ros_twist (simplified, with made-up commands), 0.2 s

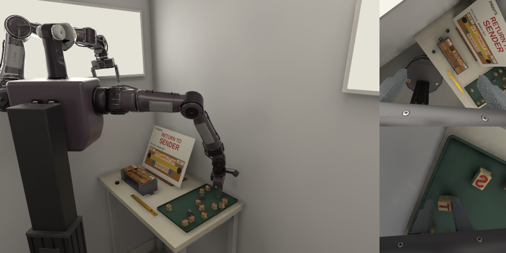R 288 -667 44, 26 -7 -96, -93 25 -27, 28. L 451 -43 612, 13 -9 -99, 9 -99 10, 110. Base. Camera -885 -577 738, 96 6 -28, 6 -100 -1

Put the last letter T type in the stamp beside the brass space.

right_twist: {linear: {x: 0.000, y: -0.002, z: -0.044}, angular: {x: 0.00, y: 0.00, z: 0.00}}
right_gripper: {position: 0.028}
left_twist: {linear: {x: 0.000, y: 0.000, z: 0.000}, angular: {x: 0.00, y: 0.00, z: 0.00}}
left_gripper: {position: 0.110}
cmd_vel: {linear: {x: 0.000, y: 0.000}, angular: {z: 0.00}}
